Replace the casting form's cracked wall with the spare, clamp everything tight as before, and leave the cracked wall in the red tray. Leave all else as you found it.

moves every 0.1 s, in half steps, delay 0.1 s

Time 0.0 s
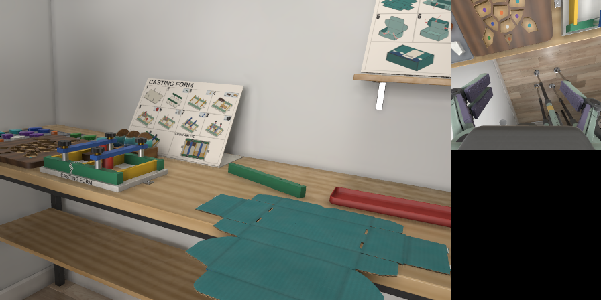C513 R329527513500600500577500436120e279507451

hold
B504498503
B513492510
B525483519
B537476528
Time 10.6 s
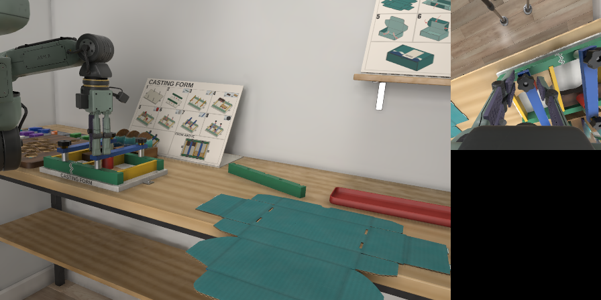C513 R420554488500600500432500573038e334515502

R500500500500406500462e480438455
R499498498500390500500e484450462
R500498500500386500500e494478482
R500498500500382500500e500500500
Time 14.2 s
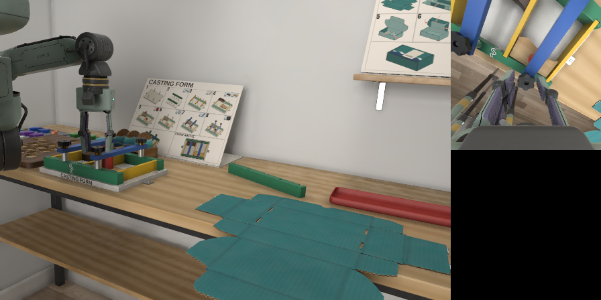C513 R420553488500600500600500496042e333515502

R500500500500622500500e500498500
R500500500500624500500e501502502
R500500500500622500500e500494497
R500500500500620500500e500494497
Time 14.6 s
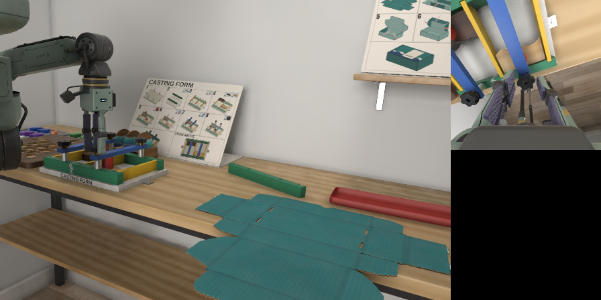C513 R420553488500600500550500414042e333515502

R500500500500622500500e500500500
R500500500500622500500e502504503
R500500500500620500500e502504503
R500500500500620500500e501500502
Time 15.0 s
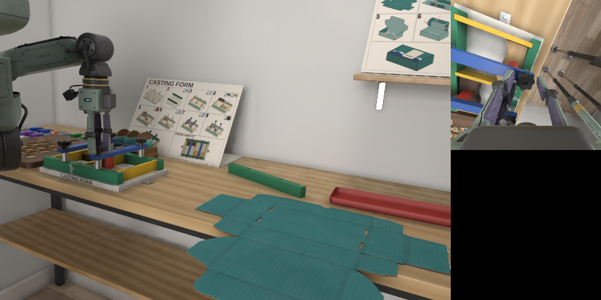C513 R420553488500600500465500406042e334516502

R500502500500622500500e500500500
R500500500500622500500e496496498
R500500500500620500500e496496498
R500500500500620500500e496496498
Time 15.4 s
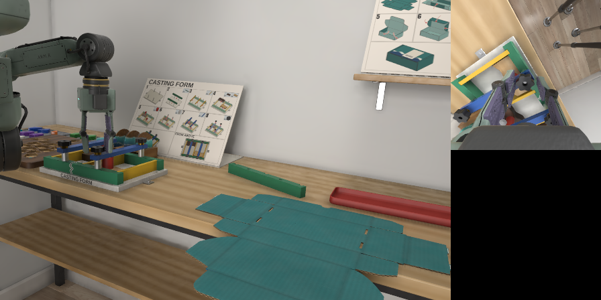C513 R420553488500600500405499468042e334515502

R500502500500622500500e497500500
R500500500499622498500e501504502
R500500500499624498500e502506503
R500500500502622499500e502506503
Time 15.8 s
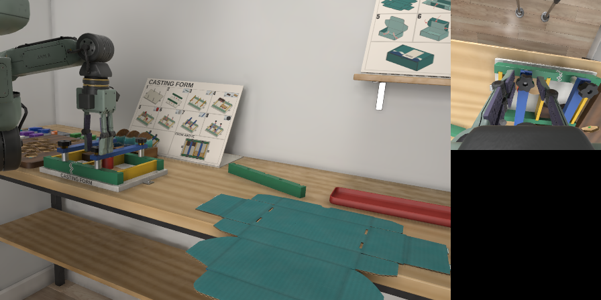C513 R420554488500600500416500554042e334516503

R500500500502612499500e501504502
R500500500500574500500e500500500
hold
R500500500500504500500
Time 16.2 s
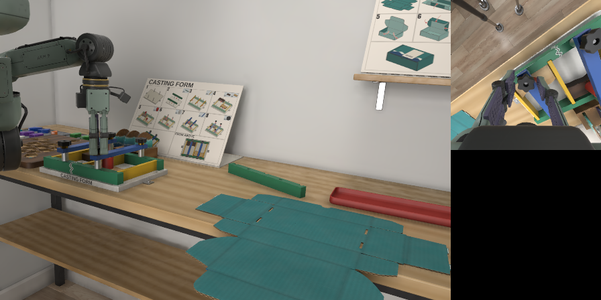C513 R420554488500600500456500590042e334516503

hold
R500500500500498500460
R500500500500494500460
R500500500500482500460
R500500500500442500500e487460472
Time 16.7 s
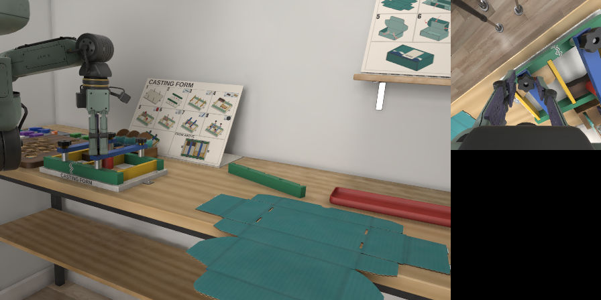C513 R420554488500600500455500589036e334516503

R502500499500402500500
R500500500500382500500e485450464
R500500500500380500500e494478482
R500498500500376500500e498494494
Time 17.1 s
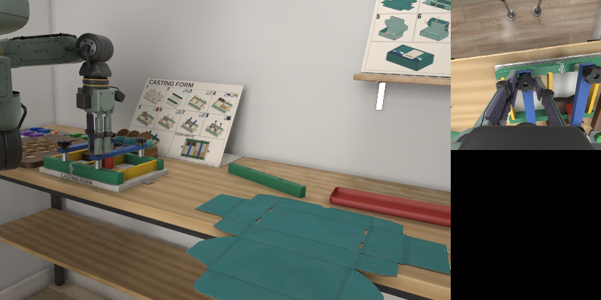C513 R420554488500600500412500548032e331507496

R500498500500378500500e499498498
R498498501500376500500e500504503
R498498501500378500500e500504503
R498498501500376500500e499500498
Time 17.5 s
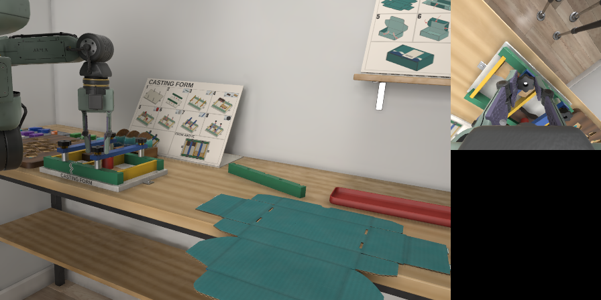C513 R420554488500600500407500462031e331506496

R497498500500380500500e497494492
R496498501500380500500e497504500
R496498501498378501500e498504501
R496498501498378501500e498498497
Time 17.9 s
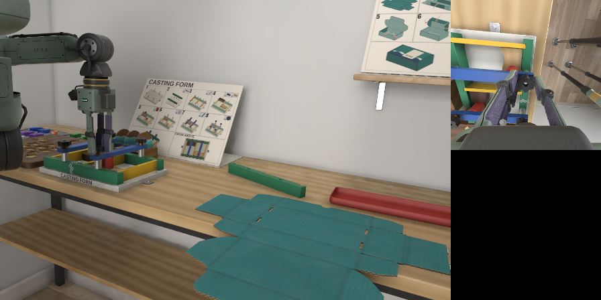C513 R420554488500600500471500404031e331506495

R494498499498378501500e498494494
R496496498498376501500e498502501
R496496498498378501500e500504503
R495496496498378501500e500502500
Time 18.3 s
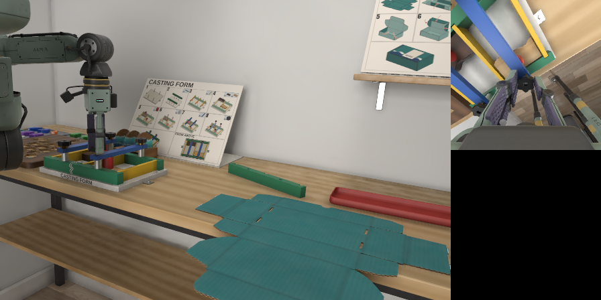C513 R420553488501600501556500417031e331505495

R495496496498376501500e499498498
R495496496497376500500e498498497
R496496495497378500500e498504501
R496496495497380500500e500506503
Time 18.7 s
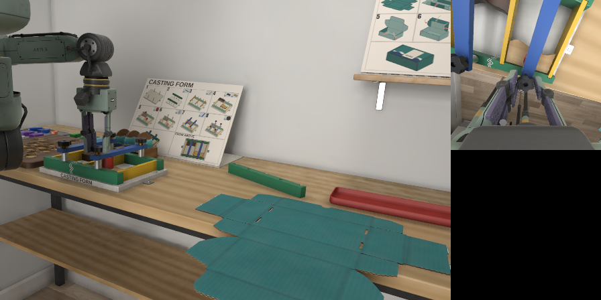C513 R420553488500600501600500492031e331505495

R496496495499376498500e500504500
R498496494499380498500e495482484
R499494496499388498500e494468472
R499496496499428498500
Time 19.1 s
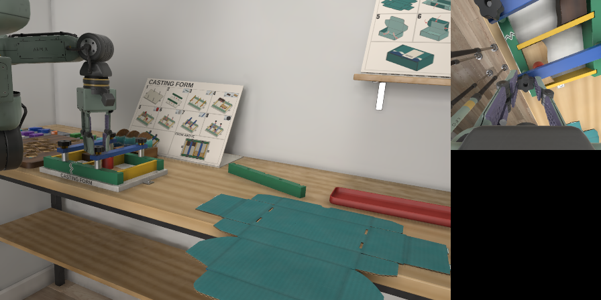C513 R420553488500600501561500579031e330502492

hold
hold
hold
R500496497499506498511
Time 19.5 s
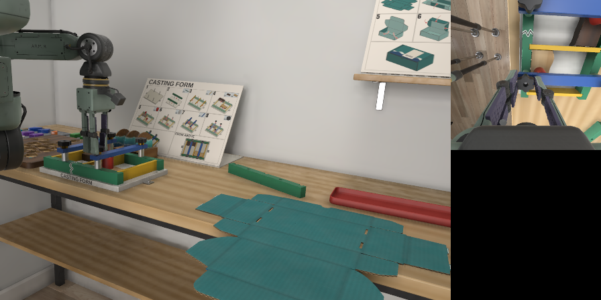C513 R420553488500600501543500590031e330500491

R500496497499520498500
R500496497500558500500
R500496497500598500500
R500500500500618500500
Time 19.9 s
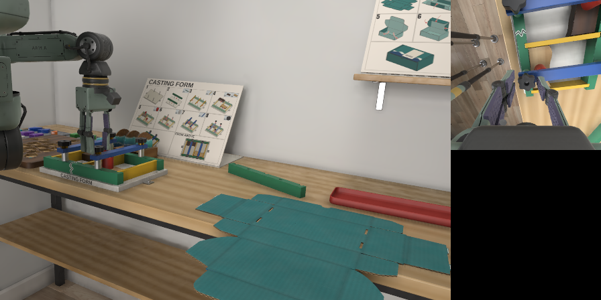C513 R420553488500600501574500567042e331508497

R500502500500620500500e517556539
R500500500500620500500e507518512
R500500500500618500500e500496497
R500500500500620500500e500496497
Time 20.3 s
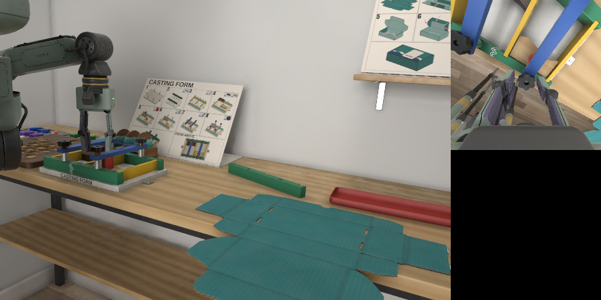C513 R420553488500600500599500486042e333515502

R500502500500620500500e499498498
R500500500500620500500e501502502
R500500500500620500500e502504503
R500500500500618500500e504506505
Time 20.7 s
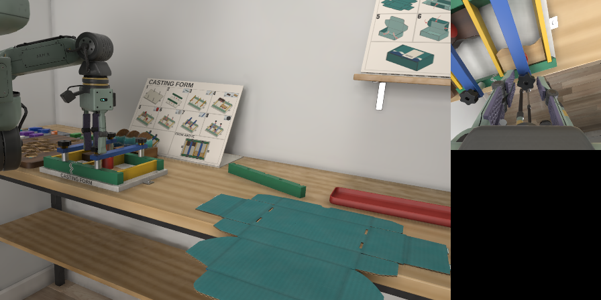C513 R420553488500600500561500421042e333515502

R500500500500618500500e502502503
R500500500500622500500e501500502
R500502500500620500500e499498498
R500502500500618500500e498494497
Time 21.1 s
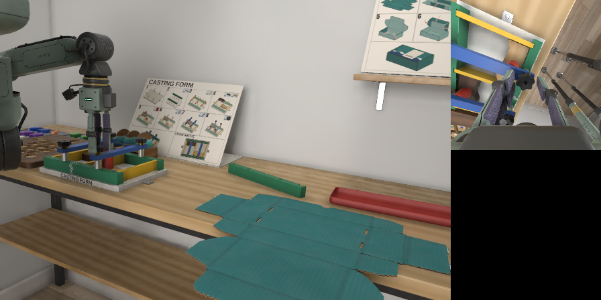C513 R420553488500600500468499405042e334516503

R500500500502616499500e496494495
R499500498502618499500e498496497
R500500500500622500500e500500500
R500500500500620500500e501502502
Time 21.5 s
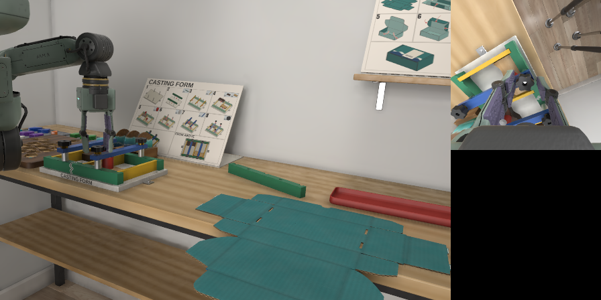C513 R420553488500600500407500463042e334515502

R500500500500620500500e502504503
R500500500500620500500e502504503
R500500500500620500500e502504503
R500500500500618500500e498502501
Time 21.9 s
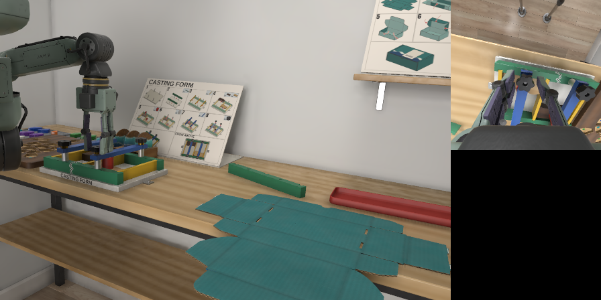C513 R420553488500600500412500548042e334516503

R500500500500610500500e496492495
R500502500500572500500e495490494
R500500500500526500500
R500500500
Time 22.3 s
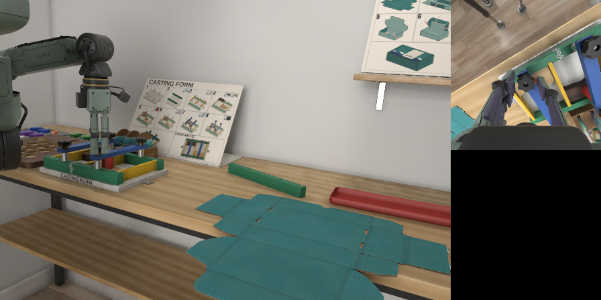C513 R420553488500600500449500586042e334515502

hold
R500500500500498500460
R500500500500494500460
R500500500500482500460
R500500500500444500461e485462471
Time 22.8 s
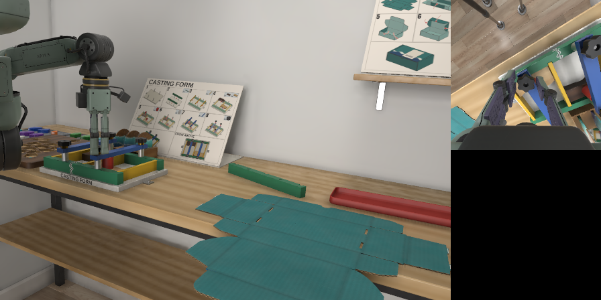C513 R420553488499600500444499583033e333514502

R500500500500404500500
R500498500500384500500e489460468
R500498500500380500500e496484488
R500498500500378500500e498496497
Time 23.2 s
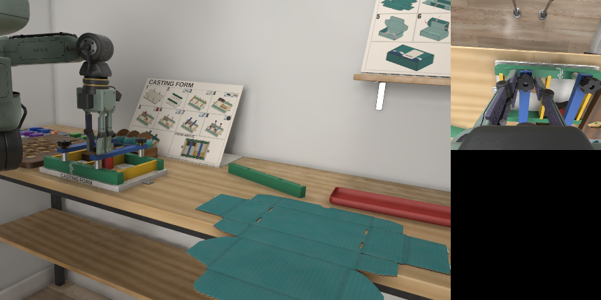C513 R420553488500600500402500521031e331506495

R500498500500378500500e500500500
R498498501500380500500e500504503
R498498501500382500500e500504503
R498498501500382500500e500502500
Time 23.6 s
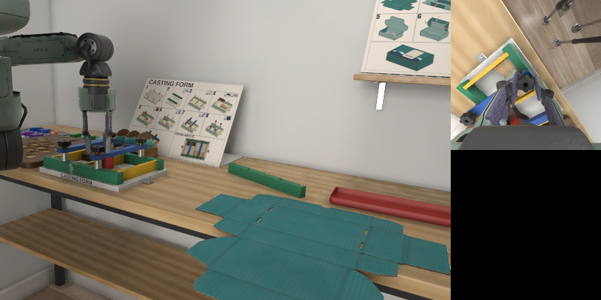C513 R420553488500600500422500438031e331506496

R497498500500380500500e498500497
R496498501498380501500e499496496
R496496501498378501500e501502502
R494496499500382503500e500504503
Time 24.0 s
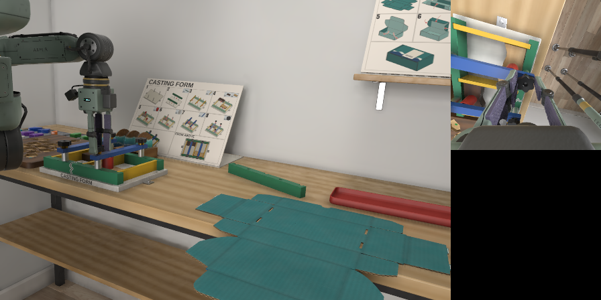C513 R420553488501600500487500401031e331506495

R494496499498380501500e500498497
R496496498498378501500e498492494
R496496498498380501500e501500502
R495496496498380501500e501504502
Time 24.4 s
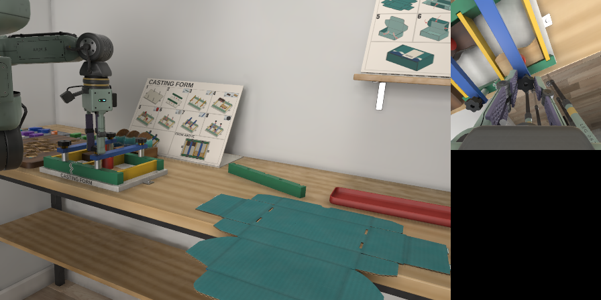C513 R420553488501600501568500427031e331505495

R495496496498382501500e499500498
R495496496497382500500e498498497
R496496495497378500500e499498498
R496494495497380500500e499500498
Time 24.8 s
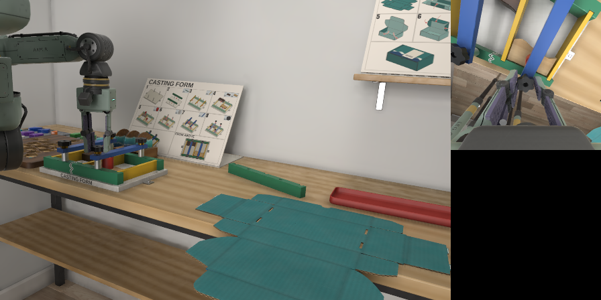C513 R420553488500600501600500505031e331505495

R496494495497380500500e499500498
R498494494497382500500e495482484
R499494496499390498500e492468473
R499494496499428498500
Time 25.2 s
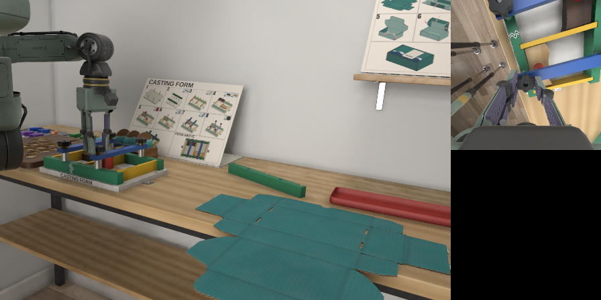C513 R420553488500600501553500585031e330501492

R499494496499472498500
Re500504500
hold
hold
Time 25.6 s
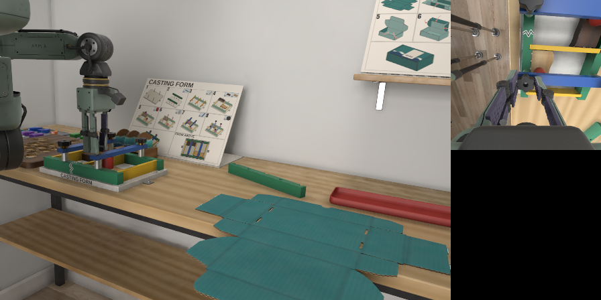C513 R420553488500600501542500591031e330500491

R500494497499508498511
R500494497499520498500
R500494497499558498500
R500498497500598500500
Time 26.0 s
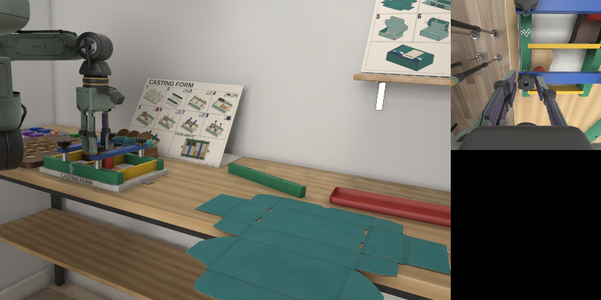C513 R420552488500600500551500586042e330502492

R500502500500616500500
R500502500500620500500e518550537
R500502500500618500500e508514511
R500500500501618502500e500492497
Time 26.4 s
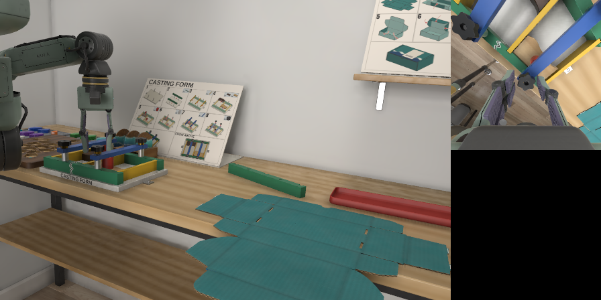C513 R420553488501600500600499509042e333515502

R500500500500620500500e499494496
R500500500500620500500e499498498
R500500500500618500500e501502502
R500500500500620500500e502504503
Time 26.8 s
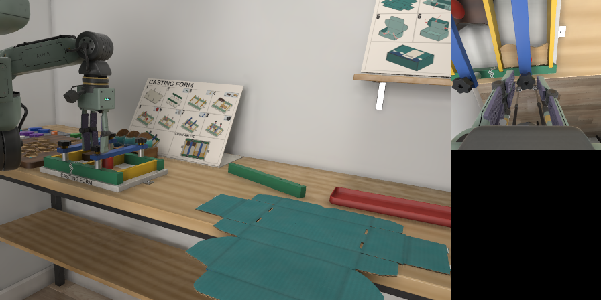C513 R420553488500600500577500437042e333515502

R500500500500618500500e502504503
R500500500500620500500e502502503
R500502500500622500500e499496498
R500502500500620500500e498494497
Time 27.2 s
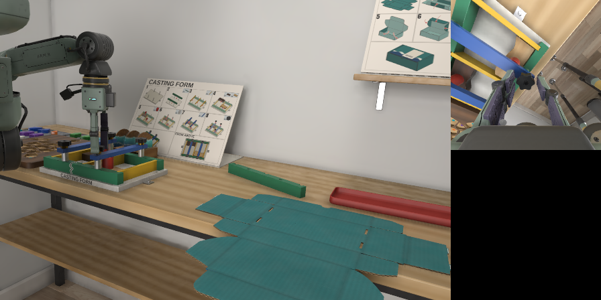C513 R420553488500600500501500400042e334516503

R499500498500618500500e498496497
R500500500500620500500e499496498
R500500500500620500500e500498500
R500500500499620498500e500502500
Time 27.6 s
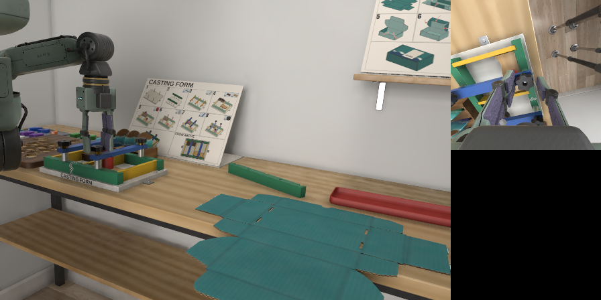C513 R420553488499600500418499443042e334515502

R500500500499620498500e500506503
R500500500502620499500e502506503
R500500500502618499500e502504503
R500502500500620500500e498496497
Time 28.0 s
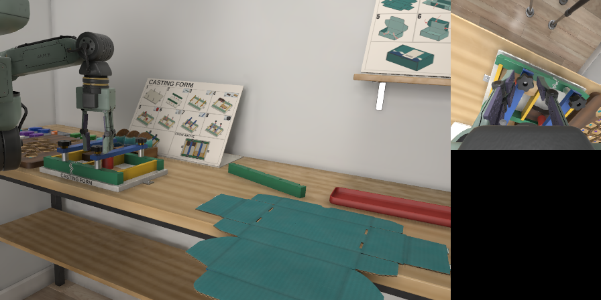C513 R420553488500600500404500527042e334516503

R500500500500620500500e499492496
R500500500500614500500e498494497
R500500500500570500500e499498498
R500500500500528500500
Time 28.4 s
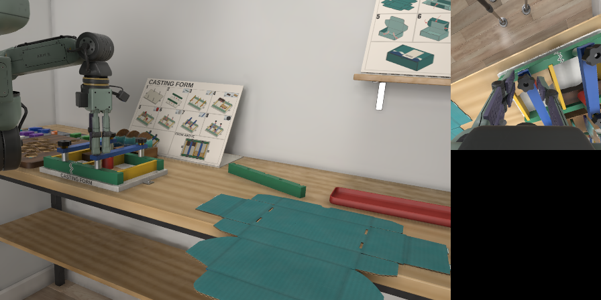C513 R420553488500600500447500585042e334515502

R500500500
hold
R500500500500498500460
R500500500500494500460
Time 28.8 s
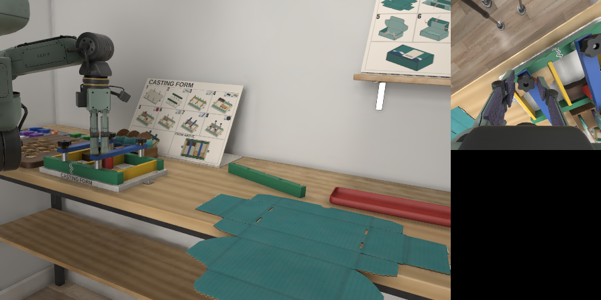C513 R420553488500600500448500586042e334515502

R500500500500482500460
R500500500500444500500e487462472
R500500500500404500500
R500500500500384500500e487456467
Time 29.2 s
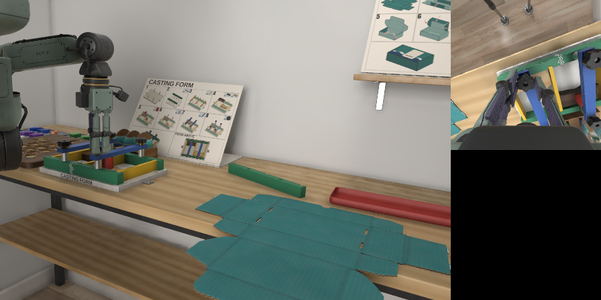C513 R420553488500600500426500567032e332511500

R500500500500382500500e496486488
R500498500500380500500e499498498
R500498500500380500500e500500500
R498498501500382500500e499498498
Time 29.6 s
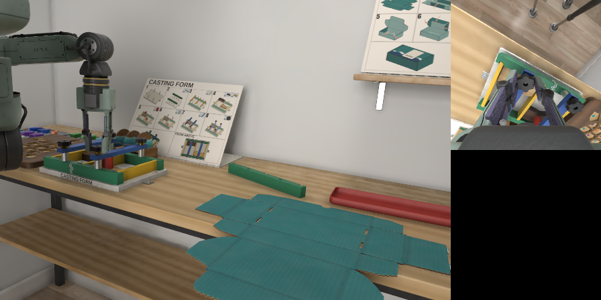C513 R420553488500600500403500477031e331506495

R498498501500380500500e500504503
R498498501500380500500e500506503
R497498500500382500500e500502500
R497498500500380500500e499496496
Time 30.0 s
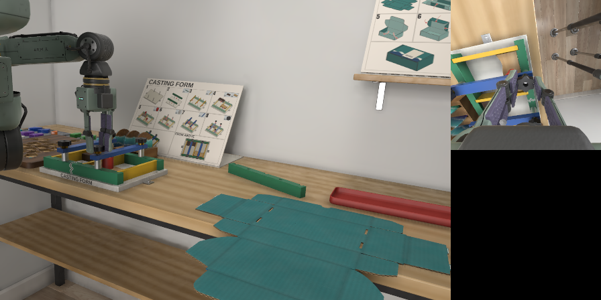C513 R420553488500600500455500411031e331506496

R496498501498378501500e497492492
R496498501498382501500e500502500
R494498499498380501500e498506501
R496496498498380501500e499500498
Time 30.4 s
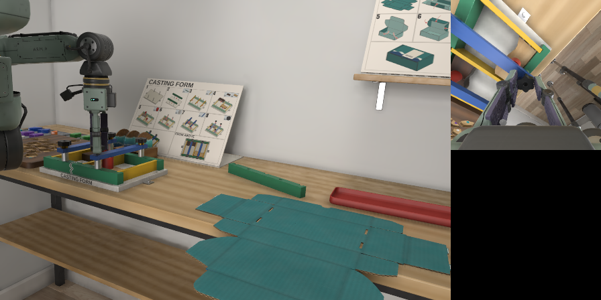C513 R420553488501600500530500405031e331506495

R496496498498380501500e498494494
R496496498498378501500e500500500
R495496496498380501500e500504503
R495496496498380501500e498502501
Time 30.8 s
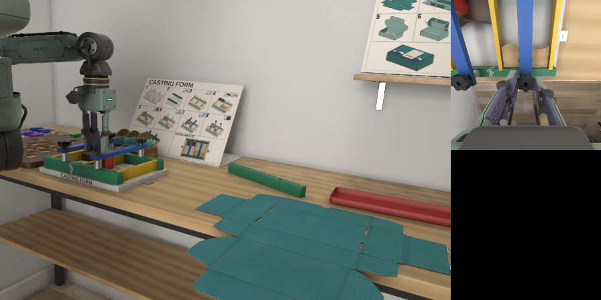C513 R420553488500600501592500462031e331505495

R496496495497380500500e499500498
R496496495497380500500e499498498
R496496495497380500500e499500498
R499496496499380498500e495482484
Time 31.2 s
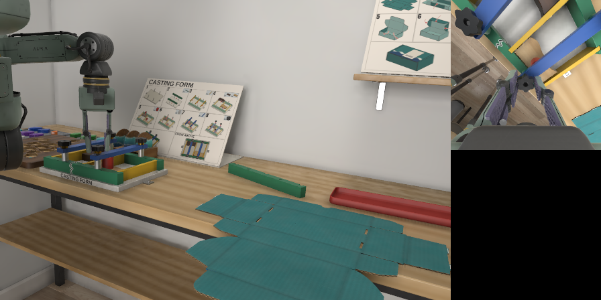C513 R420553488500600501588500547031e331505495

R499494496499390498500e494468472
R499496496499428498500
R499496496499474498500e498496494
hold
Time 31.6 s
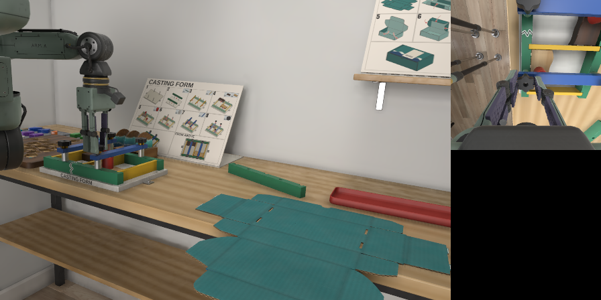C513 R420553488500600501542500591031e330500491

hold
R500496497499506498511
R500496497499518498500
R500496497500554500500
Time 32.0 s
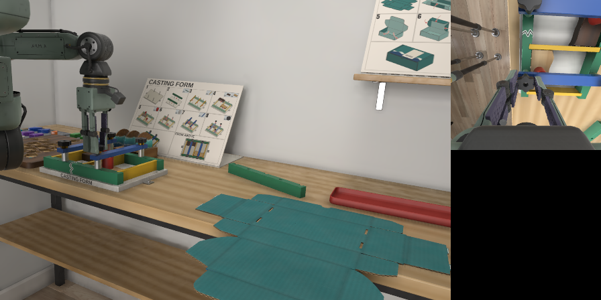C513 R420553488500600500544500590032e330501491

R500496497500588500500
R503496500499606498500
R500500500500610500500e516554538
R500502500500610500500e510528520
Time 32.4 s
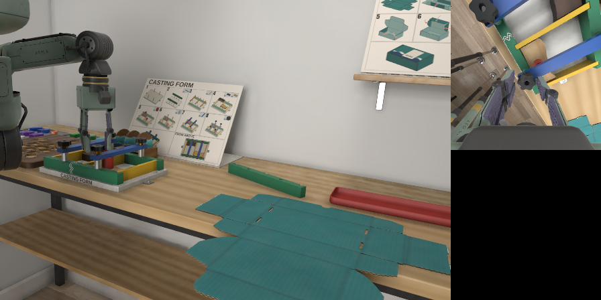C513 R420552488500600500588500547042e332511500

R500502500500606500500e504514509
R500500500500606500500e501502502
R500500500500606500500e498492494
R500500500500606500500e499494496
